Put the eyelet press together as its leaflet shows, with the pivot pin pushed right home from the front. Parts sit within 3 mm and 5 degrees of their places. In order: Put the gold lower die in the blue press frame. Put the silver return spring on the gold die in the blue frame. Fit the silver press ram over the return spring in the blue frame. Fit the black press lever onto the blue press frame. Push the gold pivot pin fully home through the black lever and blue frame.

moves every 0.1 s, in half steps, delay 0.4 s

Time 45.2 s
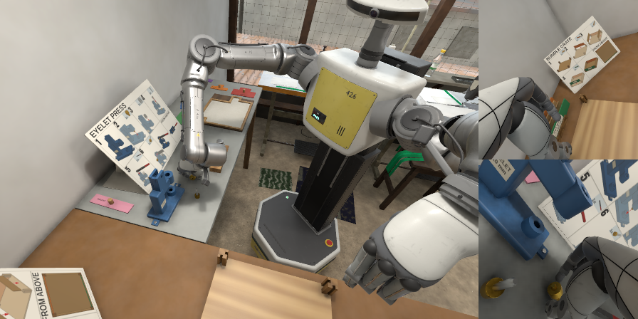C544 R462674402508594533403500523019t514526634i516576635m507547580r489543571e473568444 L550582280500600500585500553022t514476634i516422635m507453580r489457572e649574281

hold
Rt500504500i500496500
Rt500503500i500496500
Rt500503500i500496500
Rt500503500i500496500
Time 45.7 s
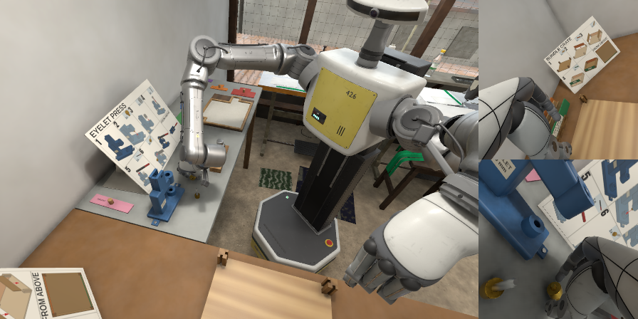C544 R462674402508594533403500523016t515528634i516574635m507547580r489543571e473569444 L550582280500600500585500552022t514476634i516422635m507453580r489457572e649574281

Rt501503500i501495500
Rt500502499i500497499
Rt500508498i501491498m500500498r500501498
Rt501515495i502486495m500500496r500500497
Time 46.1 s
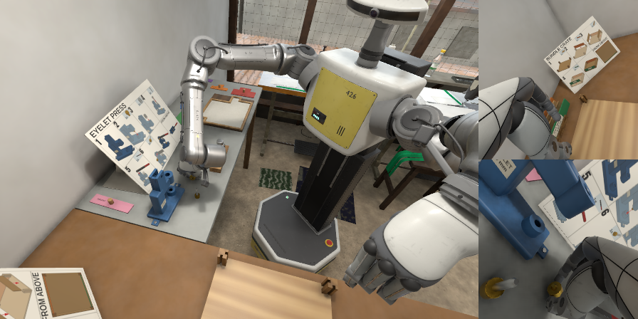C544 R462674402508594533403500523011t515531634i516570635m507547580r489543571e473569444 L550582280500600500585500553022t514476634i516422635m507453580r489457572e649574281

Rt501517495i502485495r500500497
Rt502517495i503484495m500500497r500500497
Rt501517495m500500497r500500497
R501496502t501517495m500500497r500500497
R501482502t501516495m500500497r500501497
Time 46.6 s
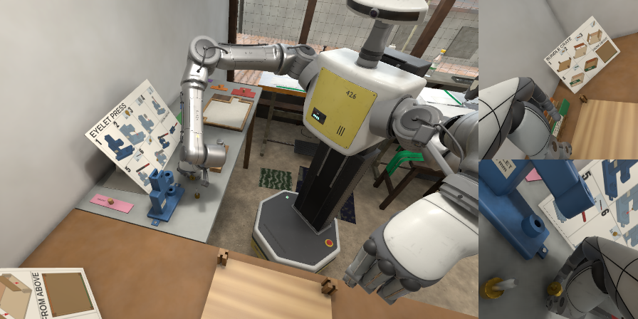C544 R462674402508594533403500523008t516533634i516567635m507547578r489544570e473568444 L550582280500600500585500552022t514476634i516422635m507453580r489457572e649574281

R501464502t501516495m500500497r500501497
R500454500494506506500t502516495m500500497r500501497
R499454498487512511500t502516495m500500497r500501497
R498466494482514515500t502516495m500501497
